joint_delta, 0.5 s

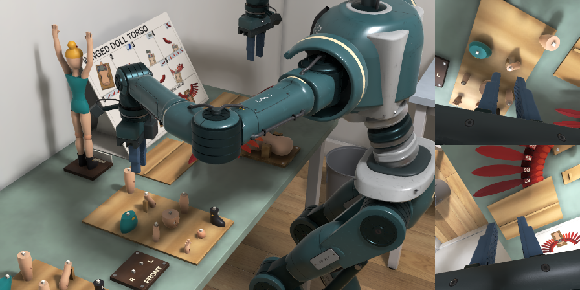R joints 95 53 -88 117 95 -94 -104, 401 -204 185, 0 0 -100, 21 98 0, 30. L joints 90 80 -91 109 -90 89 -138, 396 399 139, 0 0 -100, 21 -98 0, 22. Torso joints 316. Base. Camera -351 1396 909, 41 -76 -50, -88 -48 1

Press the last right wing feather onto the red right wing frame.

R501501501498501498497500
